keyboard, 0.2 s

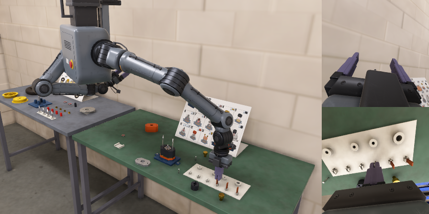R 285 741 1066, 0 100 0, 78 0 -62, 2. L -223 394 1771, 73 -51 45, 52 0 -85, 94. Base. Camera 1640, 1 35 94, 100 -2 0

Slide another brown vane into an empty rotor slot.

R> a3 r21 w2 e2 x2
